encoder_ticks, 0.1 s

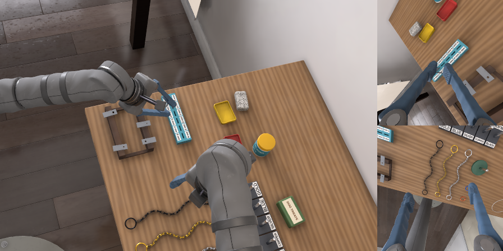R joints 93 54 -86 108 133 -118 94, 497 -272 236, 0 0 -100, 0 -100 0, 124. L joints 43 9 -43 88 52 -88 -16, 678 -14 102, 56 -32 -76, -82 -15 -55, 15. Camera 177 -327 1211, 41 19 -89, 69 -71 16
3110,2668,1067,3280,3565,710,3114,124,2535,2156,1563,3049,2635,1045,1869,15

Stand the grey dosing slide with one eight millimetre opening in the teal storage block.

3109,2668,1068,3280,3565,711,3113,124,2552,2036,1655,2933,2592,968,2198,10
